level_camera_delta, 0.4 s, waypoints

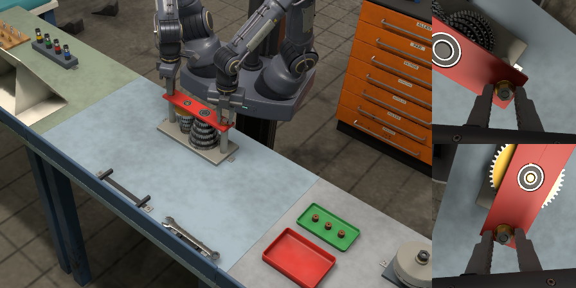R -119 1084 1452, 0 100 1, -19 1 -98, 26. L 64 1084 1296, 0 100 0, 98 0 -20, 26. Base. Camera 1246, 2 68 74, 100 -3 0

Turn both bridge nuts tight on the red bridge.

R501500500500417500500 L500500500500416500500 B500500500
